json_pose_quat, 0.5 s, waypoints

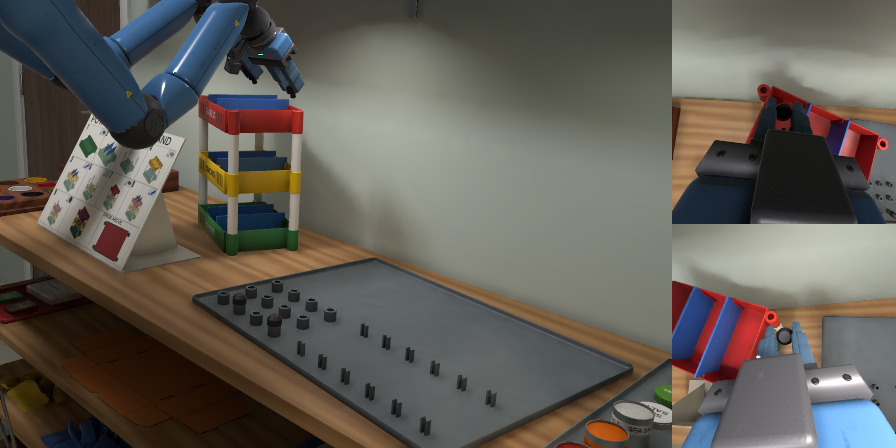R 716 -122 384, 69 7 -72, 11 -99 1, 23. L 811 129 385, 69 -8 -72, -10 -99 1, 23. Base. Camera -325 -1309 527, 68 68 -27, 71 -70 6
{"right": {"position": [0.716, -0.122, 0.384], "rotation": [0.017, -0.926, -0.050, -0.374], "gripper": 0.023}, "left": {"position": [0.811, 0.129, 0.385], "rotation": [0.023, 0.925, -0.045, 0.376], "gripper": 0.023}, "base": [0.000, 0.000, 0.000]}

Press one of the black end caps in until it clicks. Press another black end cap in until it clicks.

{"right": {"position": [0.715, -0.123, 0.384], "rotation": [0.018, -0.926, -0.050, -0.374], "gripper": 0.000}, "left": {"position": [0.811, 0.128, 0.385], "gripper": 0.000}, "base": [0.022, 0.026, 0.000]}
